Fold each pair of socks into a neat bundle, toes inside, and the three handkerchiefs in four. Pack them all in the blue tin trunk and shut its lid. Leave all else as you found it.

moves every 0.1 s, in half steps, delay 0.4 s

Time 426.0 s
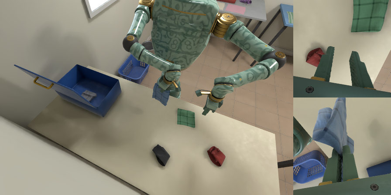C557 R527682385484598513436499423005e478616417 L584669336497600492542509590027e651606372

R471470508502532499500
R472476507500530500500
R478482507500522500500
R485488507500516500500
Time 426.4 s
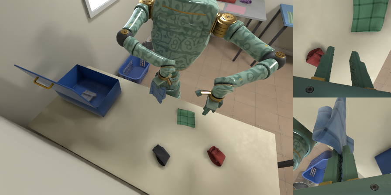C557 R520674386487598516421500439005e470608419 L584669336497600492542509590027e651606372

hold
hold
hold
hold
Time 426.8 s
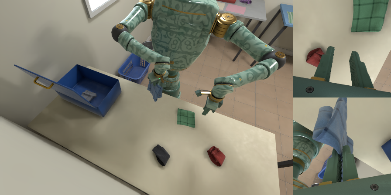C557 R515670387491598518411500455005e464603421 L584669336497600492542509590027e651606372

hold
hold
hold
hold
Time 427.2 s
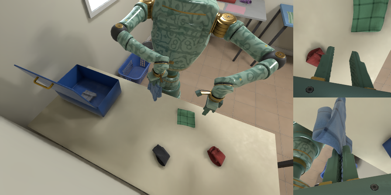C557 R514670387491598519410500457005e463602422 L584669336497600492542508590027e651606372

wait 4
B501498500
B504488500
B508474500
B512460501
B515451501
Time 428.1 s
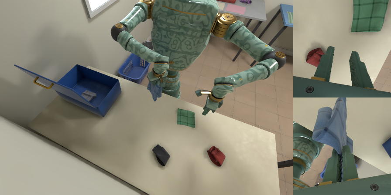C557 R514670387491598519410500457005e463602422 L584669336496600492542509590027e650606372

B517446501
B517448500
B514455500
B510466500
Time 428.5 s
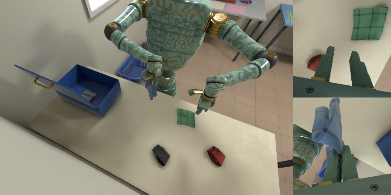C557 R498670390491598519410500457005e448602424 L569669339496600492542509590027e635606374

B506480501
hold
hold
hold
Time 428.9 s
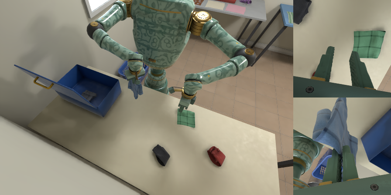C557 R479670392492598519410500457005e431602426 L550669341497600492542508590027e619606376

hold
hold
hold
hold
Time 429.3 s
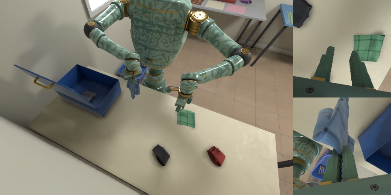C557 R478670392491598519410500457005e426602426 L548669341497600492542509590027e613606377

hold
hold
hold
hold
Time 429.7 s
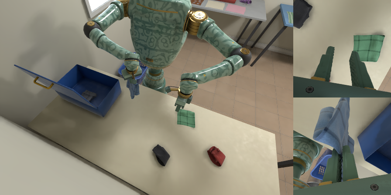C557 R477670392491598519410500457005e426602426 L548669342497600492542508590027e614606377

hold
hold
hold
R491492505500506500497
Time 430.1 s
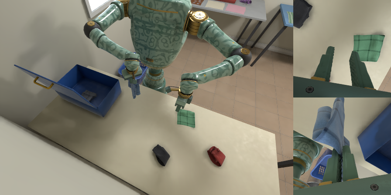C557 R477670392491598519410500457005e426602426 L547669342497600492542509590027e614606377

R479484506499514498500
R467476510499524496500
R460472514499530496500
R455472514500530497500
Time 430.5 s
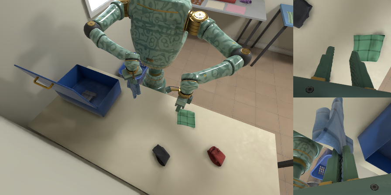C557 R476669393491598519409500458004e425602427 L548669342497600492542509590027e614606377

R454476516500530497500
R454482516499532496500
R451486515499532496500
R448492518501530494500
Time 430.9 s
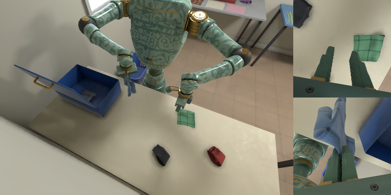C557 R470664395497598519403502474003e419599431 L548669342497600492542509590027e614606377

R446496519501526494500
R444500519501526494500
R440500521501526494500
R439502522501526494500
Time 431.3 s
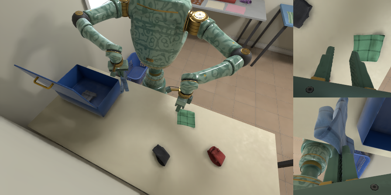C557 R460661398504598518400505496003e410595438 L548669342497600492542509590027e614606377

R437502524501524494500
R442504523501524494500
R448504521499524493500
R454508518499520493500
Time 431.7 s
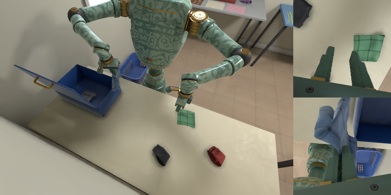C557 R447661402512598517402509515003e400595449 L548669342497600492542509590027e614606377

R458514518498514494500
R462528517498510494500
R464538515498506494500
R468546515498506494500
